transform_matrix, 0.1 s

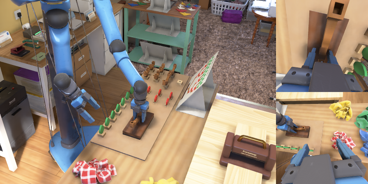R 389 -428 268, 61 16 -78, 26 -97 0, 94. L 520 -150 65, 0 1 -100, -100 0 0, 42. Base. Camera 999 -1372 1204, -30 75 -59, 92 39 3
right matrix: 0.752 0.258 0.607 0.389 0.201 -0.966 0.162 -0.428 0.628 0.000 -0.778 0.268; gripper: 0.094
left matrix: 0.000 -1.000 0.000 0.520 -1.000 0.000 0.009 -0.150 -0.009 0.000 -1.000 0.065; gripper: 0.042
base: 0.000 0.000 0.000

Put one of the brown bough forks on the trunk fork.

right matrix: 0.752 0.258 0.607 0.389 0.201 -0.966 0.162 -0.428 0.628 0.001 -0.778 0.268
left matrix: 0.000 -1.000 0.000 0.520 -1.000 0.000 0.009 -0.150 -0.009 0.000 -1.000 0.077
